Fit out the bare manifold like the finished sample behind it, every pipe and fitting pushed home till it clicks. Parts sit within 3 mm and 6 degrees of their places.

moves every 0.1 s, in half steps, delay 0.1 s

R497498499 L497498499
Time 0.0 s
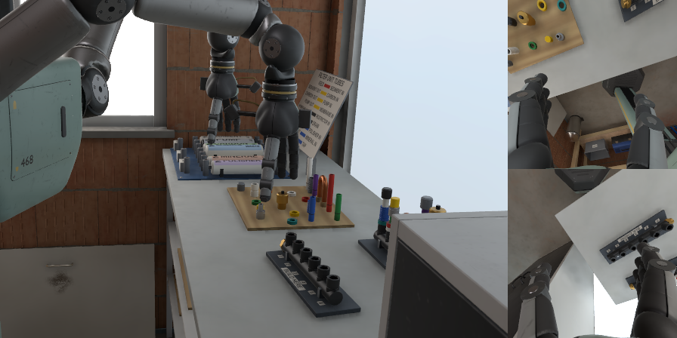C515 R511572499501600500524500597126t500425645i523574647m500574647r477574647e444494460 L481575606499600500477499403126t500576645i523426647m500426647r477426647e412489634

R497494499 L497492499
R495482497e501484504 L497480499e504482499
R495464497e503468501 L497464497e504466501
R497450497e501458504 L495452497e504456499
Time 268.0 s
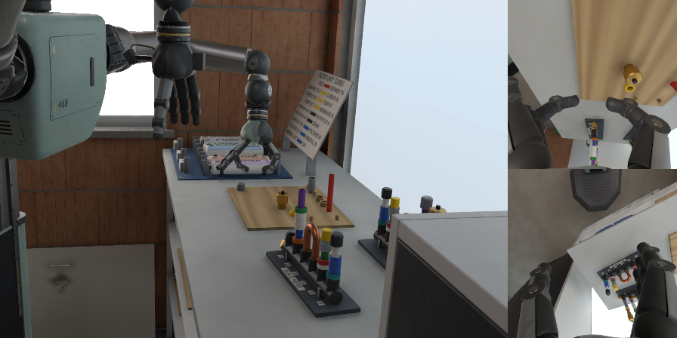C515 R464551514500600500521500598126t500425645i523574647m500574647r477574647e429465447 L504613652500595469599505515037t500528629i523398629m500474631r477400632e433529686

L471520602496504501500r500497497
L474522599498504501500r500498498
L474526593497504499500
L475532584
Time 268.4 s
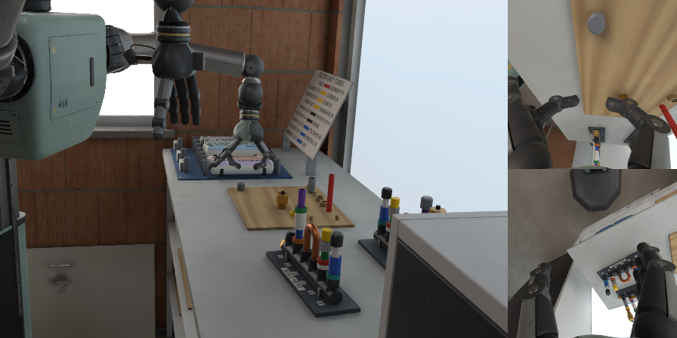C515 R464551514500600500521500598126t500425645i523574647m500574647r477574647e429465447 L497618678499594466599506512037t500528629i523398629m500474631r477401632e429530687

L481536563500502500500
L487536542r500497498
L493528523
L496518508r500496496
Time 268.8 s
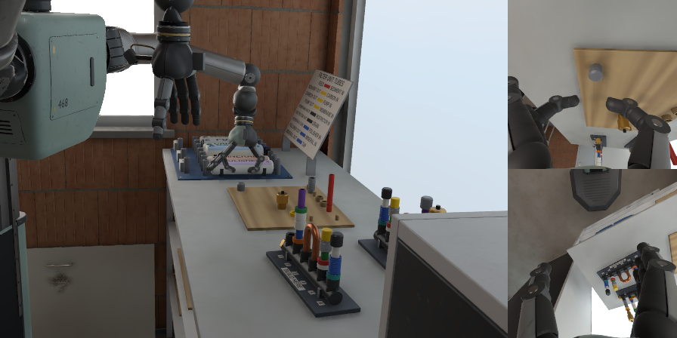C515 R464551514500600500521500598126t500425645i523574647m500574647r477574647e429465447 L494626691498594465599506511037t500528629i523398629m500474631r477401632e433530685

L496508499
hold
hold
hold
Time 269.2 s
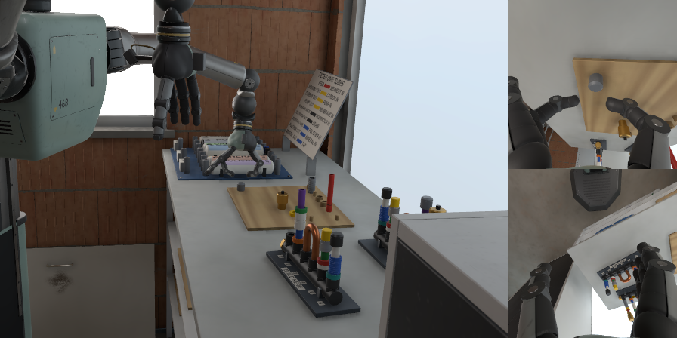C515 R464551514500600500521500598126t500425645i523574647m500574647r477574647e429465447 L494628691498594465599506511037t500528629i523398629m500474631r477398629e433530685

hold
hold
L499496496
hold
hold
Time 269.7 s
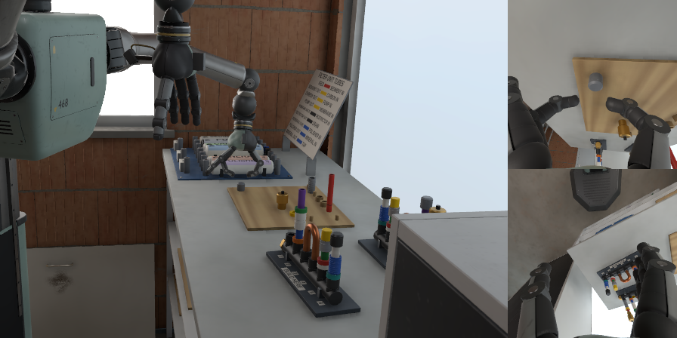C515 R464551514500600500521500598126t500425645i523574647m500574647r477574647e429465447 L494628691498594465599506511037t500528629i523398629m500474631r477398629e433530685

hold
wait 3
L499510498499500498500t500499500m500502499
L497522499t500497499i500502502m500505498r500502502
L498532501t500499500i500499500m500502499r500500501
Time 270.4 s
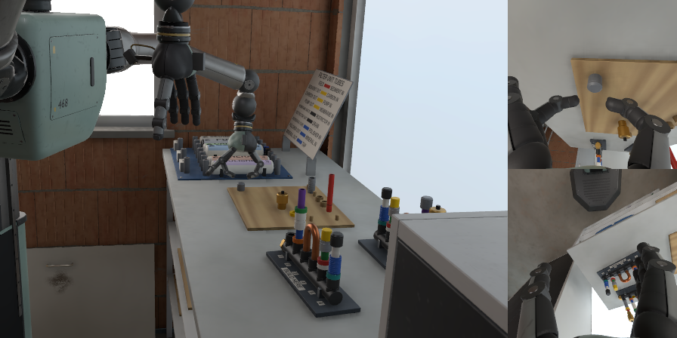C515 R464551514500600500521500598126t500425645i523574647m500574647r477574647e429465447 L494631691499594465599505510034t500527628i523398629m500476630r477398629e434531685

L500534500m500499501r500499500
L497526499t500500501m500498501
L496516499
L497506499
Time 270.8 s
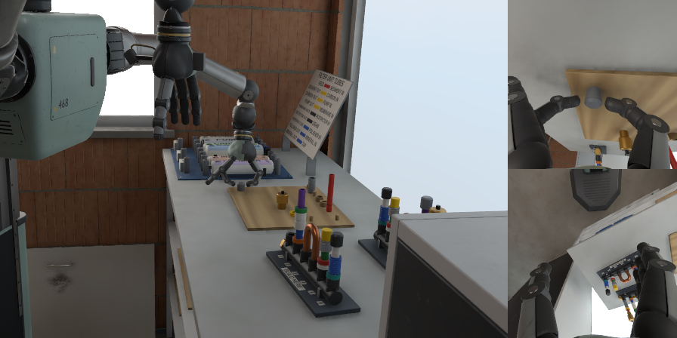C515 R464551514500600500521500598126t500425645i523574647m500574647r477574647e429465447 L494637691499594465599505511034t500527629i523398630m500475630r477398629e437531684

hold
hold
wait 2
Lt500496500i500499499m500503500
Lt500494500m500505500
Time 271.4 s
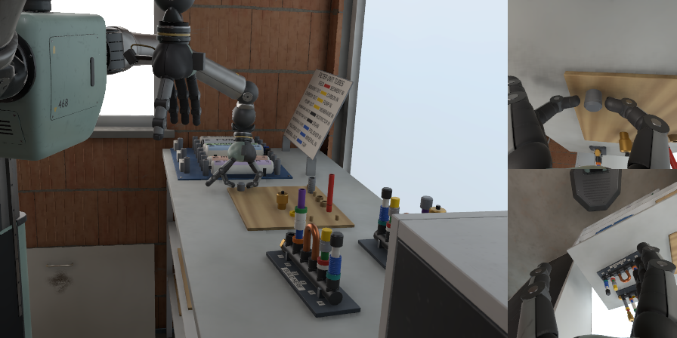C515 R464551514500600500521500598126t500425645i523574647m500574647r477574647e429465447 L494638691499594465599505511033t500526629i523399630m500476630r477397629e437531684

hold
Lm500505500
Lt500498500m500505500
Lt500498499m500505500
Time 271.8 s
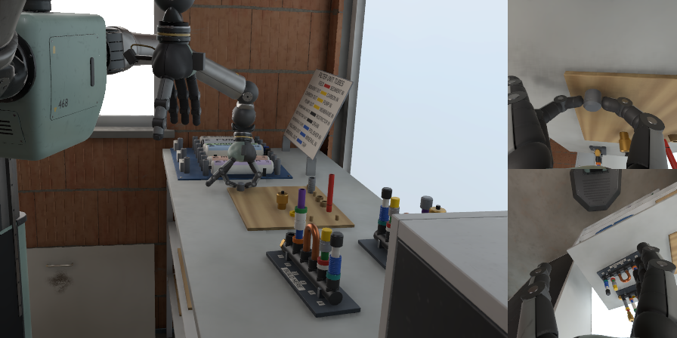C515 R464551514500600500521500598126t500425645i523574647m500574647r477574647e429465447 L494638691499594465599505511023t500521629i523399631m500481631r477397629e437531684

Lt500501499m500502499
Lt500498498i500501500m500505497r500503503
Lt500496497i500504503m500508495r500506505
Lt500495497i500506505m500508496r500506505
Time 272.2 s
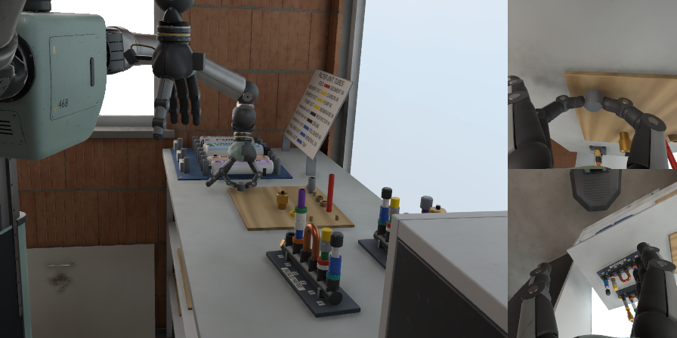C515 R464551514500600500521500598126t500425645i523574647m500574647r477574647e429465447 L494638691499594465599505511021t500521628i523403634m500483629r477400631e437531684

L497490497t500493497i500506504m500509496r500506505
L497476497t500494498i500504503m500509497r500506505
L498452494i500503502r500506505
L499426485r500506504
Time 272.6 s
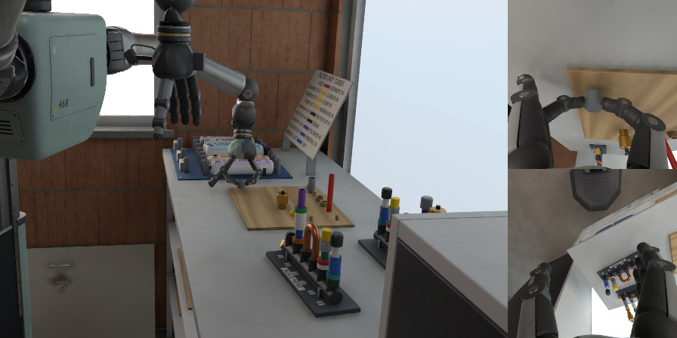C515 R464551514500600500521500598126t500425645i523574647m500574647r477574647e429465447 L494632691499594465599505511020t500521628i523411640m500484630r477407637e434531685

L503422476500502500500
L505434469500504500500i500499499r500503502
L505446465500504500500r500504503
L508452461499504498500
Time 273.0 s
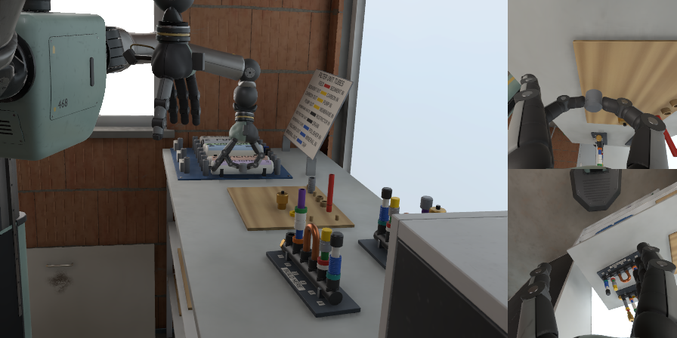C515 R464551514500600500521500598126t500425645i523574647m500574647r477574647e429465447 L496618685499594466600504509020t500521628i523414642m500484630r477411640e429530687

L512456452501506497500i500497498m500509496r500501501e494492502
Re505500503 L513456437501508496500r500498499e496484501
L515458425500510494500e496486501
L519460403501512491500e496492501
